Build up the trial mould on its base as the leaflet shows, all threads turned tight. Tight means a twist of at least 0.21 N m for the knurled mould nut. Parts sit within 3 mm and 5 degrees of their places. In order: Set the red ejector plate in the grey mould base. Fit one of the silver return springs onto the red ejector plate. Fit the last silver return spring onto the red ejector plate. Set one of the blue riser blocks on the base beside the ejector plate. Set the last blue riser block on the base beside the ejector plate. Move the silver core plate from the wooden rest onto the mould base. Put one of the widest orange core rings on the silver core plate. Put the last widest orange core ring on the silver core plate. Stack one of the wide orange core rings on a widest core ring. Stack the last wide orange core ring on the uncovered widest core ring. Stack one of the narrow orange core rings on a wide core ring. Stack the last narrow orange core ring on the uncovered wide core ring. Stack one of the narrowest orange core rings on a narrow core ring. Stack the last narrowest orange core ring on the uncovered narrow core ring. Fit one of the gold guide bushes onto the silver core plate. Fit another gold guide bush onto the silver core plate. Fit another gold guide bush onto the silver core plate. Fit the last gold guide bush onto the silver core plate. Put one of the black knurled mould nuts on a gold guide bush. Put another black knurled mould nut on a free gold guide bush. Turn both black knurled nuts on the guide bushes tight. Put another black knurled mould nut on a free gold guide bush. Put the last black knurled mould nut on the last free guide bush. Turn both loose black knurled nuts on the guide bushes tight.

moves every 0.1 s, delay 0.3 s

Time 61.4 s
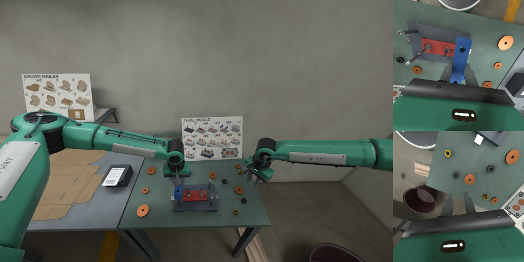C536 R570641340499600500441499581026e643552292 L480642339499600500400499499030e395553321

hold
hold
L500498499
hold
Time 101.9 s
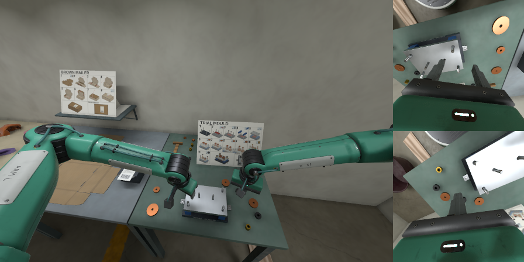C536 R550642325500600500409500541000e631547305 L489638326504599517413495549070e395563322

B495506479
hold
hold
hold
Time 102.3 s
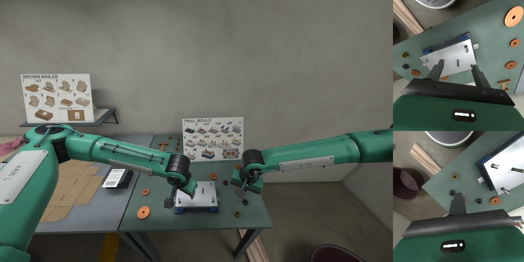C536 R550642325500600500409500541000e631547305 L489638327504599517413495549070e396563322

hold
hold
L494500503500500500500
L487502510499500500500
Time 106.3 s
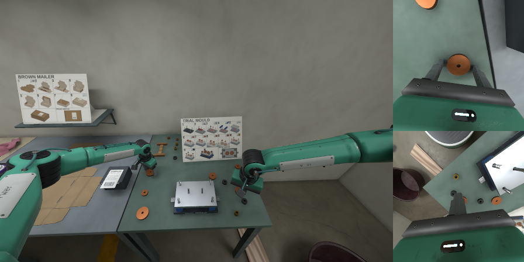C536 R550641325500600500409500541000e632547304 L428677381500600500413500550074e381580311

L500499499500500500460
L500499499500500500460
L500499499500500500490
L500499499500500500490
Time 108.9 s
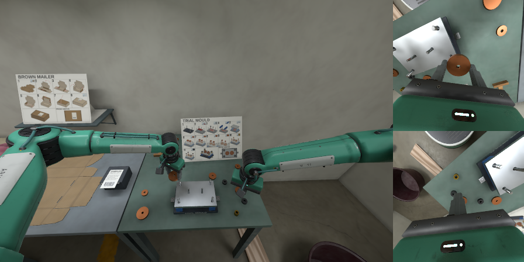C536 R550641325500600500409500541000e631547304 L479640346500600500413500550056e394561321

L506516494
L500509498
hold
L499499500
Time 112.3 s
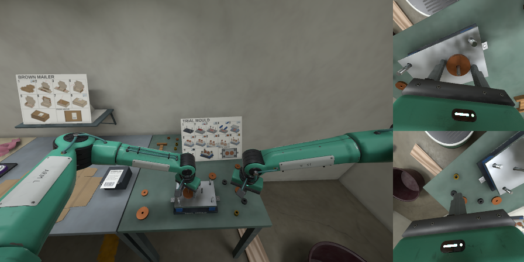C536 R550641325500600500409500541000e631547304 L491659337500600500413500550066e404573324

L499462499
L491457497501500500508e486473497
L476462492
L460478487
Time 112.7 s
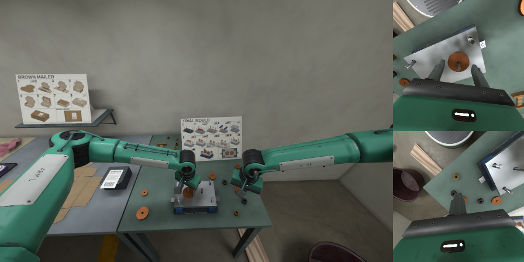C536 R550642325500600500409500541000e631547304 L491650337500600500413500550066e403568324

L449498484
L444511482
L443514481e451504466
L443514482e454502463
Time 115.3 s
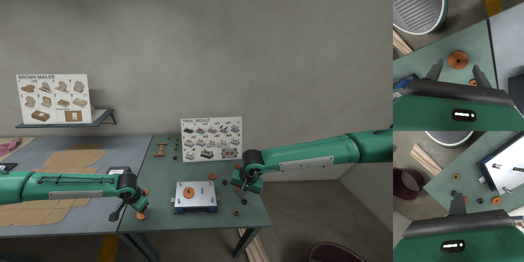C536 R550642325500600500409500541000e631547305 L435669321500600500413500550074e358571290

L500515500
L500511500
L500505499
hold
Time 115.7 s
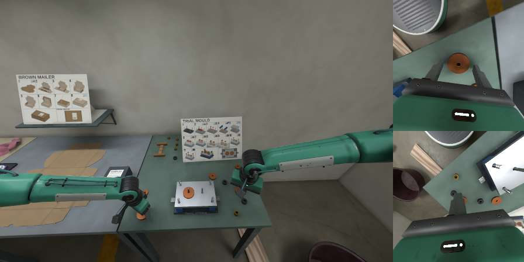C536 R550642325500600500409500541000e631547304 L435676321500600500413500550074e359575291

L501499499
L501499499500500500460
L500499499500500500460
L500499500500500500460
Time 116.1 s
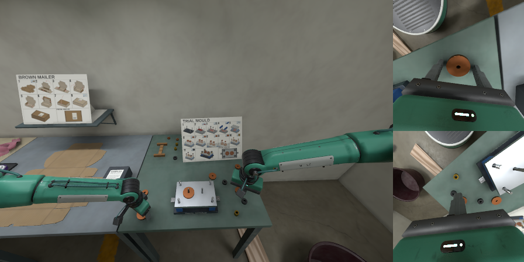C536 R550642325500600500409500541000e631547305 L435678321500600500413500550074e360576291

L500499500500500500490
L500499499500500500490
L500499499500500500490
hold
hold
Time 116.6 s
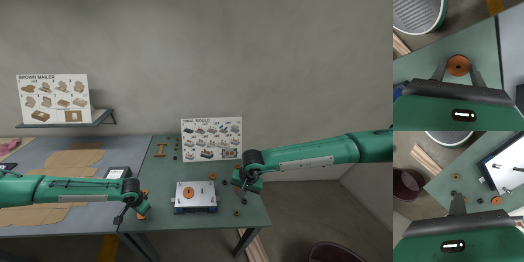C536 R550642325500600500409500541000e631547305 L435678321500600500413500550057e360576291

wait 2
R502504503 L500493499
R504509508 L500484499
R508518516500499500500 L501469499e496484498
R511526523500499500540 L501457499e494478496
R514534530500499500540 L505448501e495478496
R516537533500498500540 L512445502e499478501
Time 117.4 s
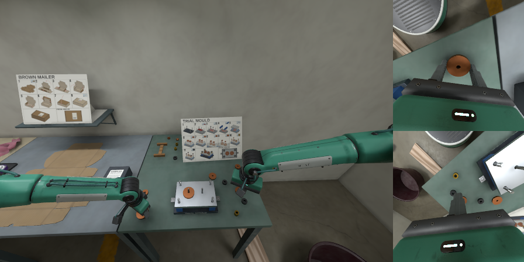C536 R551645328500600500409500541000e631550305 L435673321500600500413500550057e358572290

R515535532501498500540 L526452505500502500500e512481517
R513530528 L540463509500503500500e526486533
R510521519 L551479512500503500500e537493543
R506512512500499500500 L557490513500504500500
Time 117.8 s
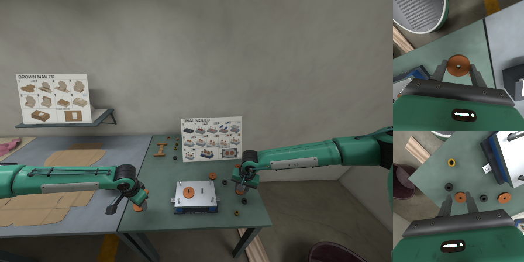C536 R557660342501600500408501539051e629557308 L439652322500600500414500550057e358563291

R502505505 L558496512500504500500
L557498512501504500500
L557499512501504499500e551505534
L557499513500504499500e553504530
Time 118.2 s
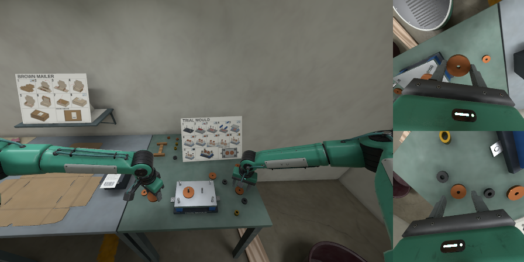C536 R560667349500600500407501538063e626560309 L461643327500600500417500555057e376561310

L557499513500504500500e556503527
R500499499 L557499512501504500500
L552499511501503499500
L544499510500503499500
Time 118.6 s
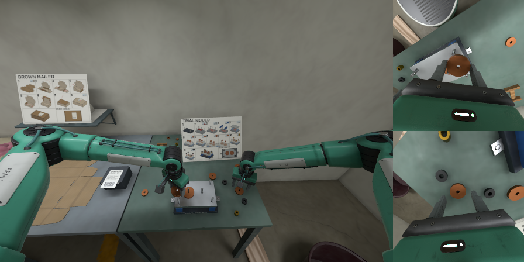C536 R560668349500600500407500538063e626561310 L486644333500600499420500560057e400563324

L528504506
L512508502501501500500
L502506500
hold
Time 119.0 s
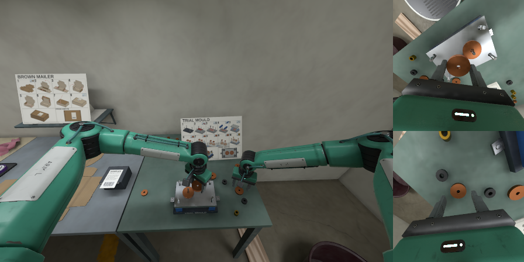C536 R560667349500600500407500538063e626560309 L507643337500600499423500564057e418566329

hold
hold
hold
hold
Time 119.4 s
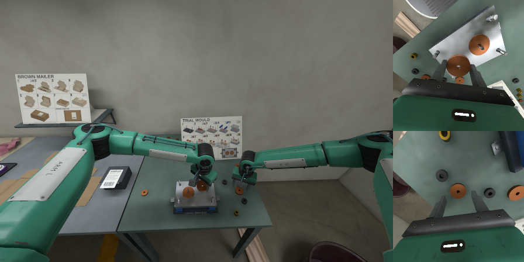C536 R560667349500600500407500538063e626560309 L509646338500600500423500564057e419567329

L498499499
L497499499
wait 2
L499498498
hold
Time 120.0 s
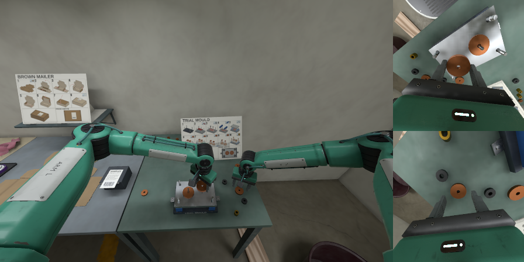C536 R560667349500600500407500538063e626560309 L508646338500600500423500564057e419567329

R499501499 L499500499
R500506499 L499503498500500499500
R500511499 L499505498
R500515500 L498504499
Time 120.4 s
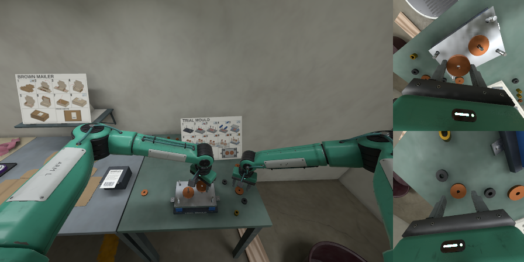C536 R560668349500600500407500538063e626560309 L508646338500600500423500564057e418567329

R499516500 L499503499e501500500
R499513499 L499505499e502501500
R499507498501500500500e500510499 L499508499e502505500
R500503498 L499512499e503508500
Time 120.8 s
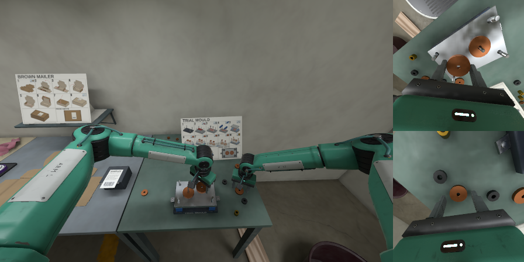C536 R560674349500600500407500538063e625564310 L508649338501600500423500564057e418568329

L499515498
L499516498
L499514499
L500509499
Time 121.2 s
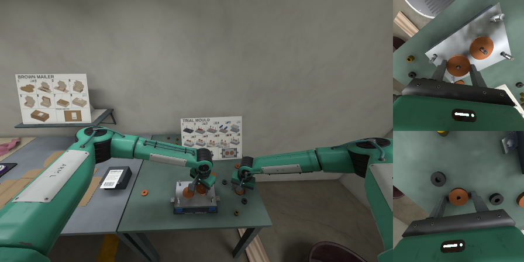C536 R560676349500600501407500538063e625567310 L508654338500600500423500564057e419571329

hold
L499500499
R499499499500500500460
R499499499500500500460
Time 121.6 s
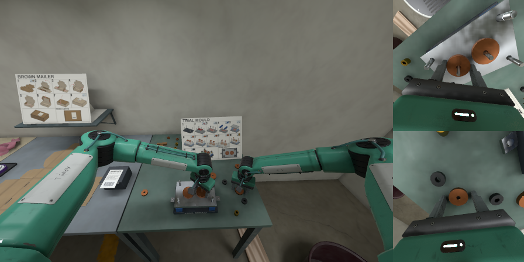C536 R560676349500600500407500538063e625567310 L508659337501600500423500564057e420574328

R499499499500500500460
R499499499500500500490
R499499499500500500490
R499499499500500500490
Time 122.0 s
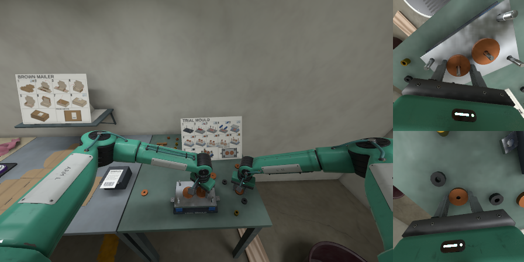C536 R560676349500600500407500538046e625567310 L508659338500600500423500564057e420574328

hold
hold
hold
hold
L499499499500500500510
L499499499500500500509
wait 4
R499495499 L499495499
R499488499 L499488499
R499474499 L499474499
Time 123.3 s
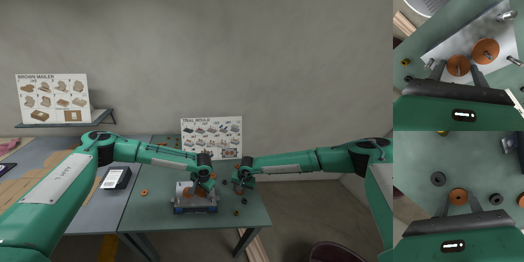C536 R560676349500600500407500538046e625567310 L508659338500600500423500564066e420574328

R499459499 L499457498e494477501
R496448499 L489452498e485471499
R489442497 L470459499e470475494
R476448494e501487499 L451475499e454484487
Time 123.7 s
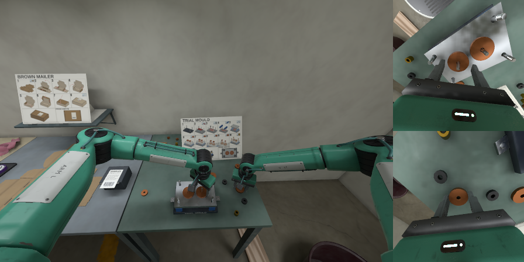C536 R560667349500600500407500538046e628562308 L508648337501600500423500564066e418568328

R459459491e481482514 L439491499e445493480
R446475488e465482526 L435501498e443498477
R440488488e457492530 L434504498e445499473
R439497487e455502529 L435504498e447499468
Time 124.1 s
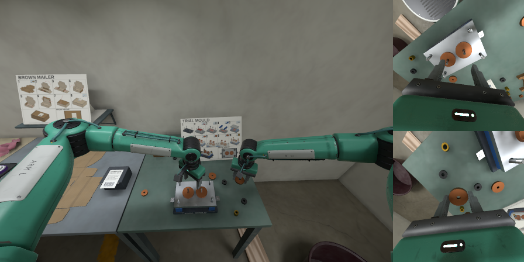C536 R550645347500600500407500538046e626552309 L490637338501600500423500564066e399560324

R439499486e453504527 L436503498e449497466
R442499486e451504524 L436503498
R446500487e453505520 L436503498
R458502491e463507514 L438504498
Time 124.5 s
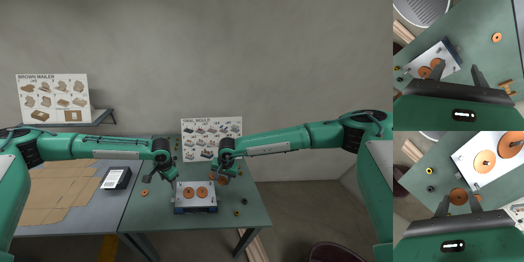C536 R525643342501600500407501538046e607550321 L462639337501600500423500564066e376559309

R477507494e477508508 L442503498
R492508497 L454502498
L471501499
L485500499
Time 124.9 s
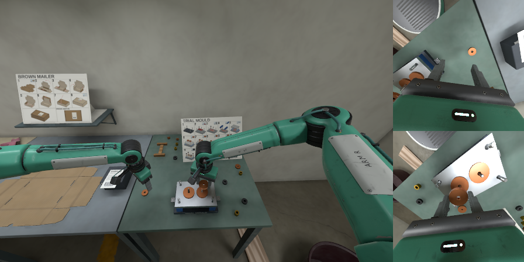C536 R508644338501600500407501538046e592552328 L435641337501600500423501564066e359559291

hold
hold
R501499499 L501499499
hold
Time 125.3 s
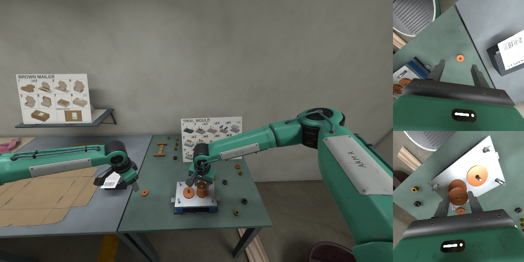C536 R507646338500600500407500538046e591553328 L426641337501600500423500564066e353559284

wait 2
R503499499 L503498499
hold
L503499499
hold
L501499499
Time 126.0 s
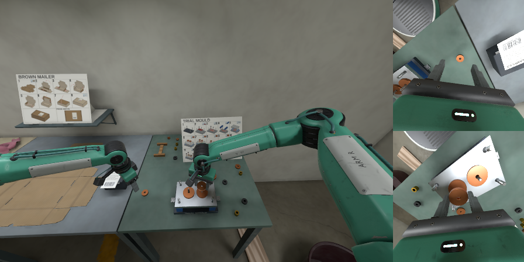C536 R507646338500600500407500538046e592553328 L427641337501600500423500564066e354559284

hold
R502500499
R503503499500500499500
R503505498
R501505498
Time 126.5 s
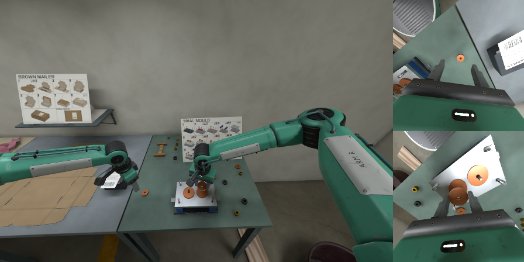C536 R507646338500600500407500538046e592553328 L427641337501600500423500564066e354559285

R501505499
R501505499
R501510499
R501516499
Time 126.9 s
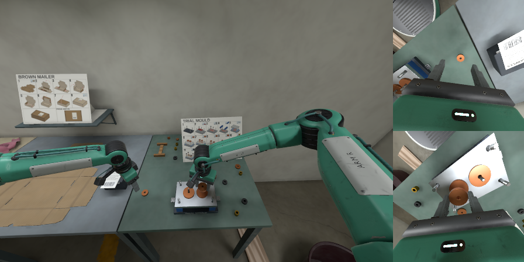C536 R508649338501600500407501538046e591555328 L427641337501600500423500564066e354559284

R501516499
R501510499
R501505499
hold
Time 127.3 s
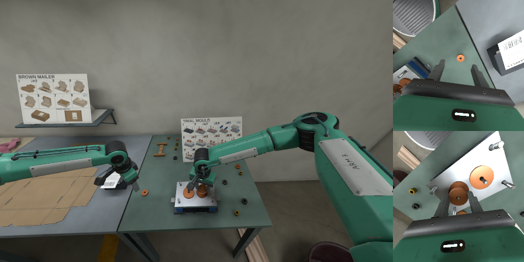C536 R508654338501600500407501538046e590559329 L427641337501600500423500564066e354559285

R501499499
hold
R501499499500500500510
R501499499500500500509
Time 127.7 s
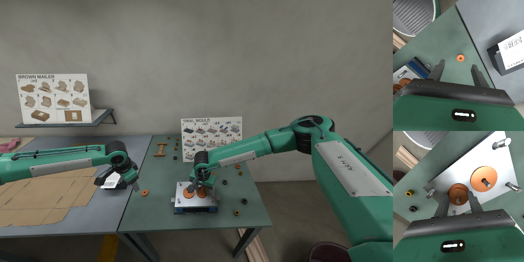C536 R508657338501600500407501538046e590560329 L427641337501600500423500564066e354559285

hold
R501495499
R501489499
R501477499
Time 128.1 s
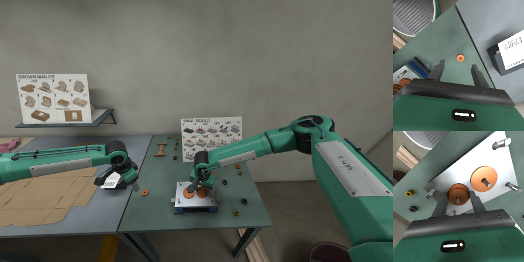C536 R508656338501600500407501538055e590560329 L427641337501600500423500564066e354559285

R501463499500500500508
R506460510
R514467524e514480494
R521482538500501501500
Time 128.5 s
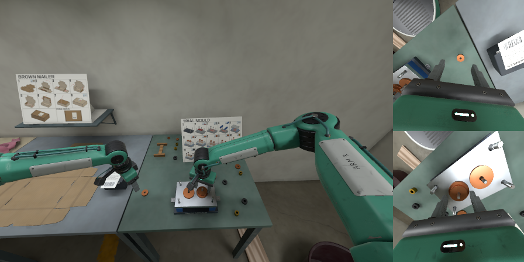C536 R508647338501600500407501538063e592554328 L427641337501600500423500564066e354559284

R525498548 L501499500
R527510551
R527513550
R522523541
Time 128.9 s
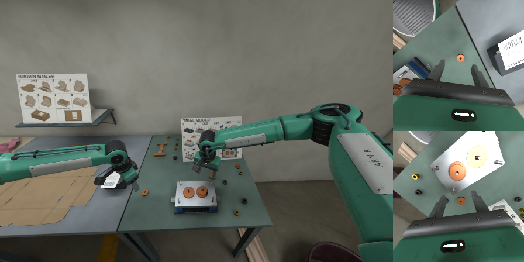C536 R516638353501600500408501538063e598550326 L427641337501600500423500564066e354559285

R515538528
R509547515e489528504
R504548505e487527504
R501539500
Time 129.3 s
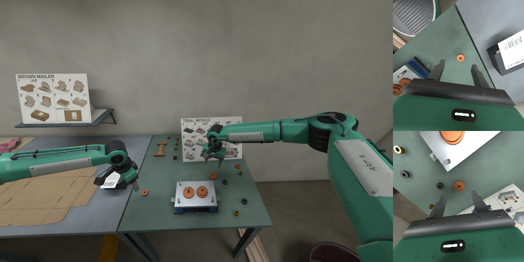C536 R525649371500600500408501539063e598559326 L427641337501600500423500564066e354559284

R500525498
R500511499501499501500
R501504499
hold
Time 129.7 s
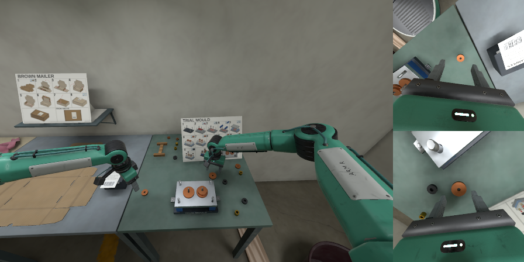C536 R525665373501600500408501539063e594567327 L427641337501600500423500564066e354559284

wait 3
R500499499
hold
R500499499
hold
hold
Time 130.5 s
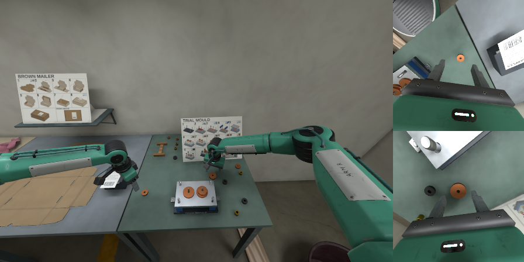C536 R525667373500600500407500538063e594568327 L427641337501600500423500564066e354559284

R501500499
R501504499
R502509499
R502514500
R502517500
R501516499
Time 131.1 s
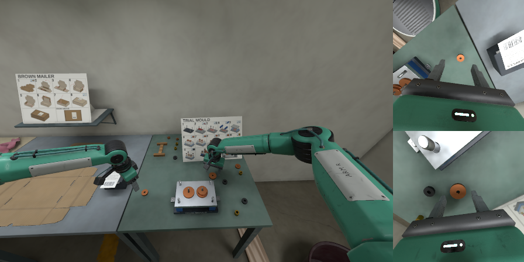C536 R525669373500600500407500538063e594570327 L427641337501600500423500564066e354559284

R501511499
R501505499
hold
hold
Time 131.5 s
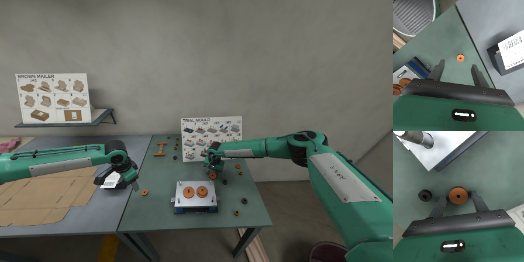C536 R526676373500600500407500538063e592574327 L427641337501600500423500564066e354559284

R501499499500500500460
R501499499500500500460
R500499499500500500460
R500499499500500500490
R501499499500500500490
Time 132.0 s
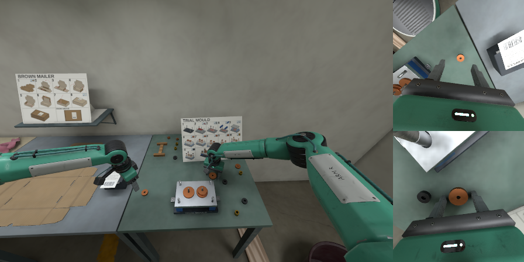C536 R526676373500600500407500538046e592574327 L427641337501600500423500564066e354559284

R501499499500500500490
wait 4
R501492499 L502505501
R501484499 L502514504
R501469499 L503528508500499501500
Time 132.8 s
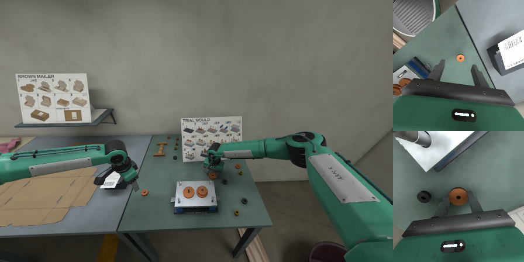C536 R526676373500600500407500538046e592574327 L427641337501600500423500564066e354559284

R500457498 L504539512500498501486e514513520
R497447496 L505544514500498500500
R492445491 L505542514500498500500
R482452480e498472501 L503532510500498500500
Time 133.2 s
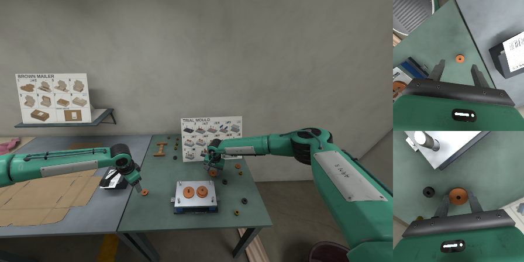C536 R526664373500600500407500538046e595567327 L428653341500600500422500563054e357563290

R472462470e490476503 L502519506
R464478462 L501508502
R461491458 L501501499501500500500
R459498456
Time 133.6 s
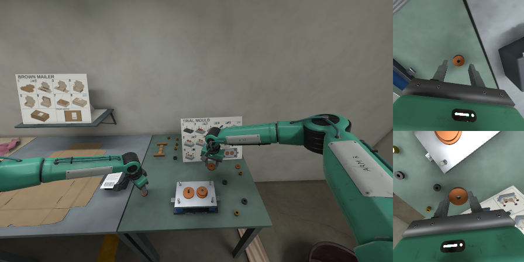C536 R518645365500600500407500538046e595555327 L429668346500600499421501561052e362570295

R460499457
R463499460
R468500466
R479504477
